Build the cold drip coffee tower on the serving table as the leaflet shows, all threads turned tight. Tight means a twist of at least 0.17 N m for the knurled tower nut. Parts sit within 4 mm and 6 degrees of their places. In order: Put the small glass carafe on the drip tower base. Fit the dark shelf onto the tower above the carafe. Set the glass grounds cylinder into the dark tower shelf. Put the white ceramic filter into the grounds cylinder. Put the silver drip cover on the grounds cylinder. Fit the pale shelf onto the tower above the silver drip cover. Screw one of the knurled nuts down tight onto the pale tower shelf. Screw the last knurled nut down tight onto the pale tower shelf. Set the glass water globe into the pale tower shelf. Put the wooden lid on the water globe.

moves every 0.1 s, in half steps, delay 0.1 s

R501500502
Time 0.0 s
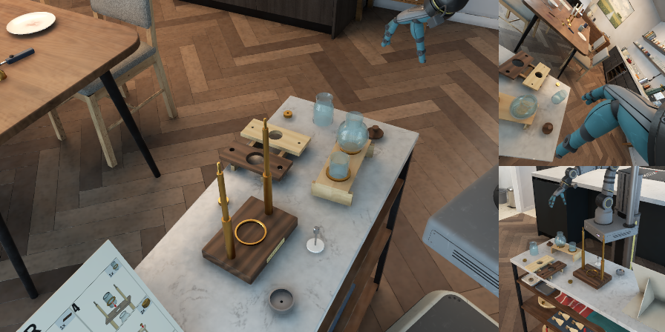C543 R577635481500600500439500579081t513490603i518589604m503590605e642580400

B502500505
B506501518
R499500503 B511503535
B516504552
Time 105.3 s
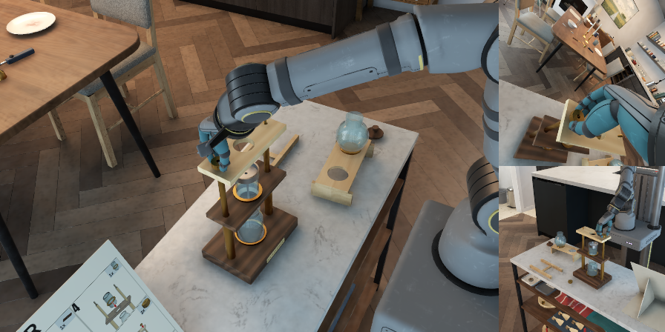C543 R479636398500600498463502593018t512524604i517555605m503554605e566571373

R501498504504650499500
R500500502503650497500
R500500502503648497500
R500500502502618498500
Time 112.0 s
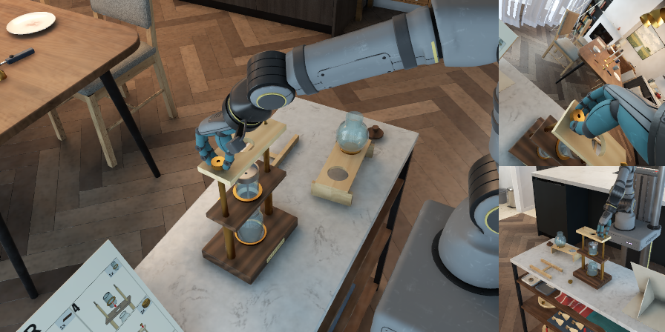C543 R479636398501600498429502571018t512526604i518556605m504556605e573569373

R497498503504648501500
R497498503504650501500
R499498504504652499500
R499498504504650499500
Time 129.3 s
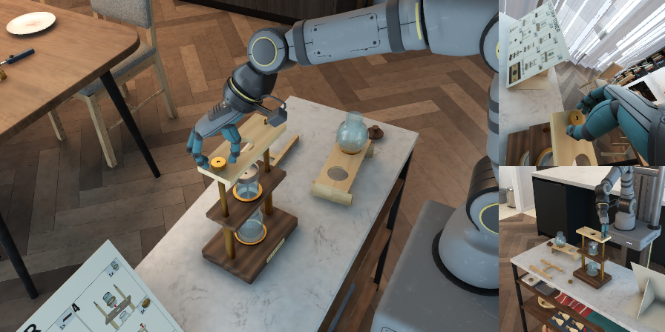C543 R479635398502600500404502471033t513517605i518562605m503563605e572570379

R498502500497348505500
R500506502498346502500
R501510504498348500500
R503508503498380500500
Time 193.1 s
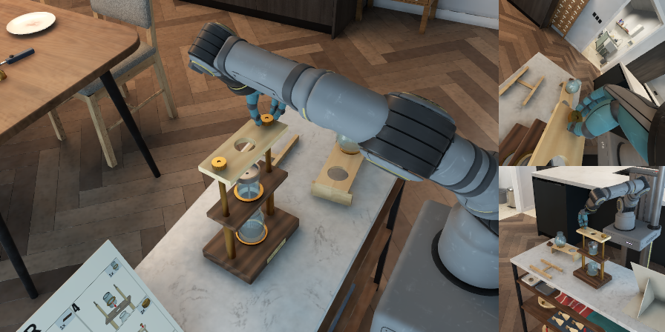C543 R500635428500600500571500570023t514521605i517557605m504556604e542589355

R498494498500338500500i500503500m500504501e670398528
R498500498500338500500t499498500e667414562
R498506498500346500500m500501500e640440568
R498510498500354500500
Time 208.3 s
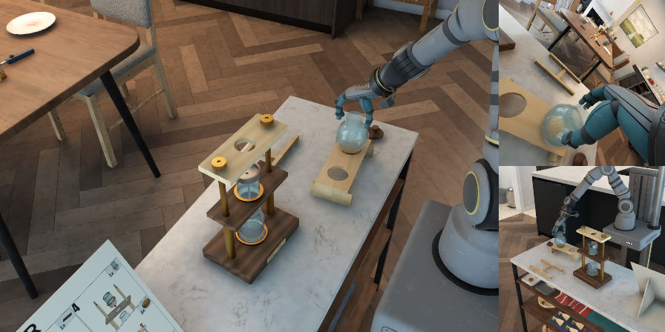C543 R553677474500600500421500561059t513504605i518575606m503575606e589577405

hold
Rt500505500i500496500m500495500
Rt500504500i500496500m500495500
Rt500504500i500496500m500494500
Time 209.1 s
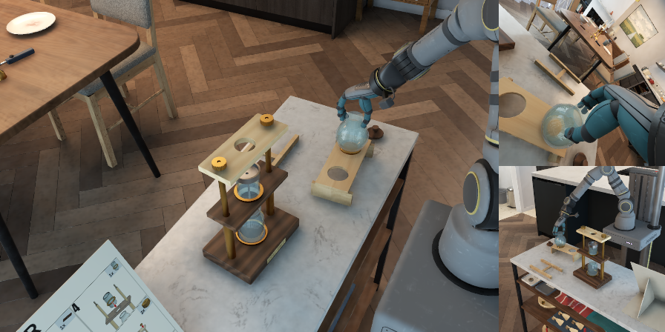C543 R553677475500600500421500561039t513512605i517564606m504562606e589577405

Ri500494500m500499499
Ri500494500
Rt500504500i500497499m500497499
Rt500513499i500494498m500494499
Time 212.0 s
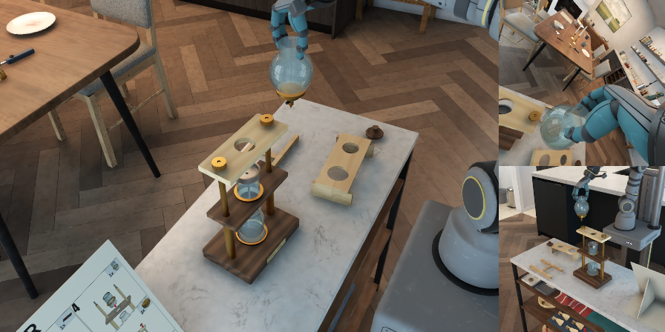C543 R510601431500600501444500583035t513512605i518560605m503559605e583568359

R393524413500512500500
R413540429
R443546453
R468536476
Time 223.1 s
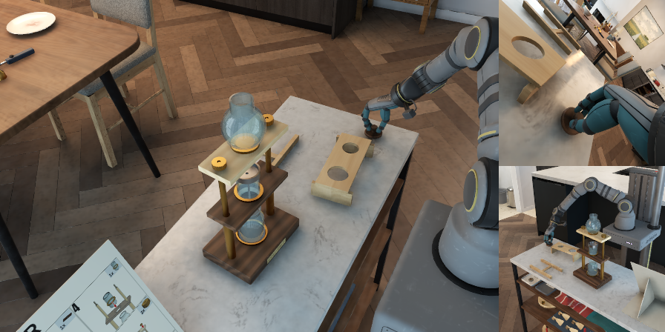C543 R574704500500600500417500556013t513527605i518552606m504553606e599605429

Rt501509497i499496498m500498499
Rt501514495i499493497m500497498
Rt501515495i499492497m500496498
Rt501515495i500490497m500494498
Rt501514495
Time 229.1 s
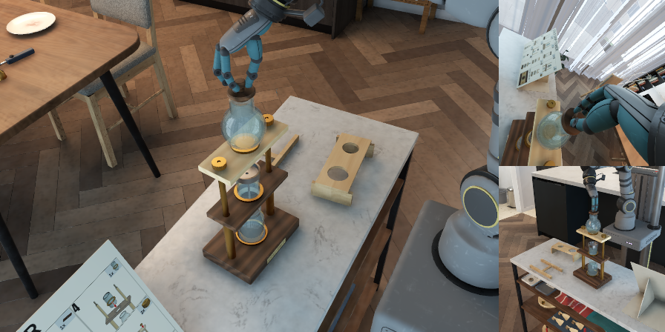C543 R491607413500600497403500475010t513529605i518550605m503552605e579568380

R500510502
R500512502
R500512502
R500512500
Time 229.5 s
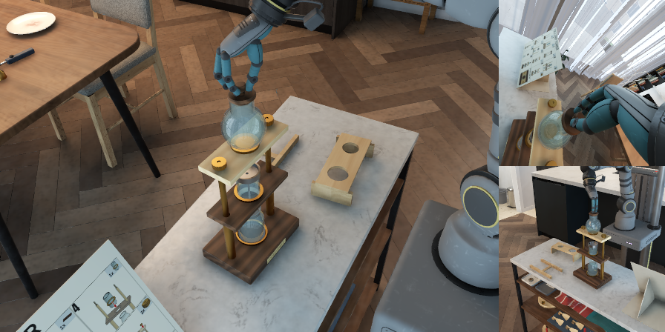C543 R491608413500600497403500475010t513529605i518550605m503552605e579568380

R500508500
hold
hold
hold
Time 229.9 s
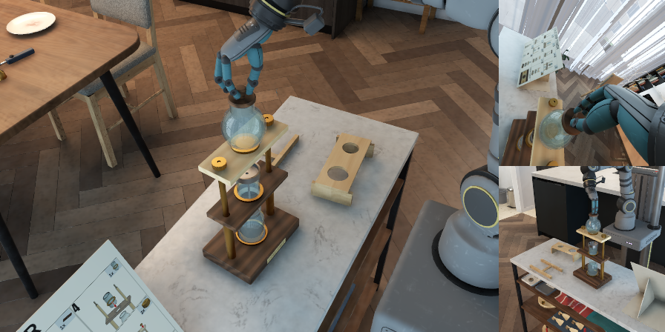C543 R491610413500600497403499475010t513529605i518550605m503552605e579568380

Rt500507498i499496498m501496498
R498500502t500501500i500500501m500499500
R498498502t500499500i500501500m500501500
R500496502t500499500i500502500m500502500
R500486502t500498500m500503500
R502474502t500498500i500503500m500503500
R511452495t500491500i500508500m500508500
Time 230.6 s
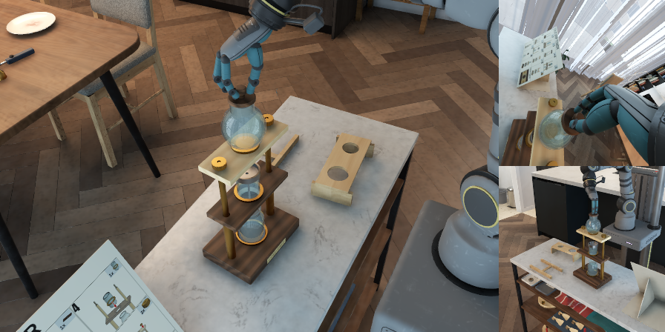C543 R491609413501600497403500475015t512526605i518553605m503555605e579568380

R526438490t500487500i500513500m500513500
R556436475t500483500i500516500m500516500
R584444463t500487499i500513500
R600456453m500505500
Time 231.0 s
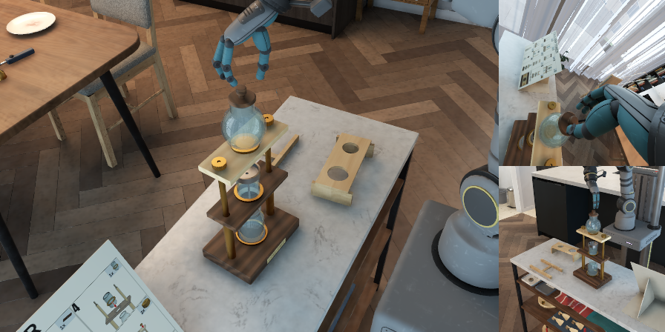C543 R496600411500600497403500475043t512512605i518567606m503569605e583567374

R602464453
R584474463
R560482475e520506442
R534490486
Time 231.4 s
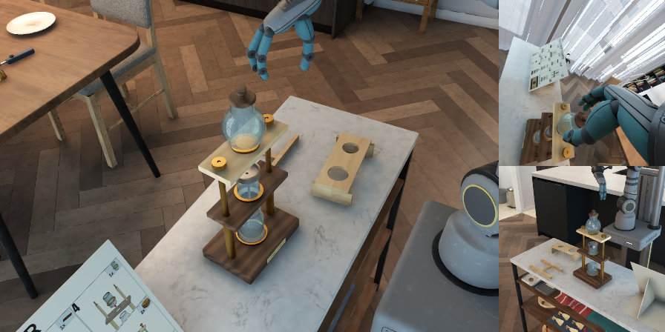C543 R511594404500600497403499475053t512507604i518572606m503572605e589568361

R515496495
hold
hold
hold
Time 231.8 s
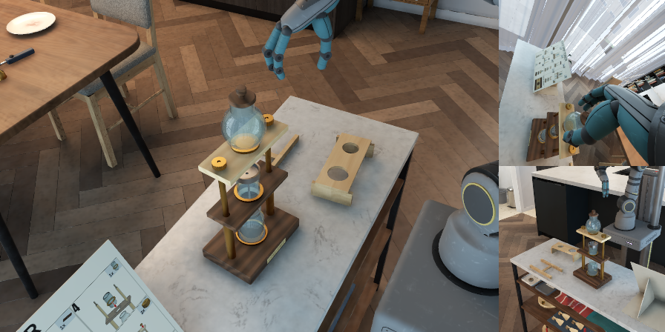C543 R514594402500600497403499475053t512507604i518572606m503572605e589568358

hold
hold
hold
hold
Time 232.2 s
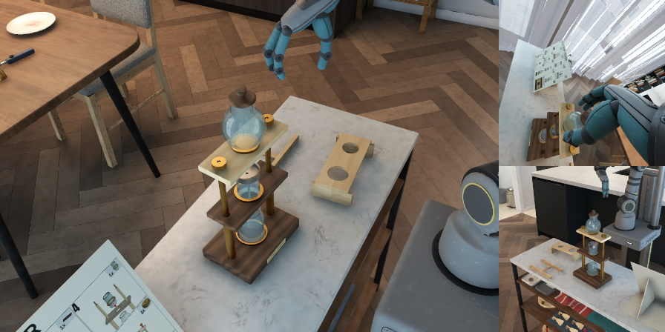C543 R514594402500600497403500475053t512507604i518572606m503572605e589568358

hold
hold
hold
hold
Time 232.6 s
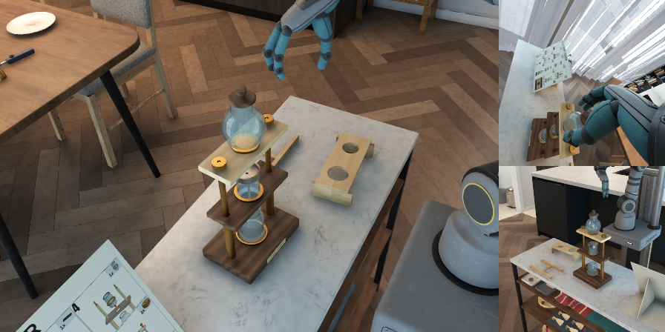C543 R514594402500600497403500475053t512507604i518572606m503572605e589568358

done
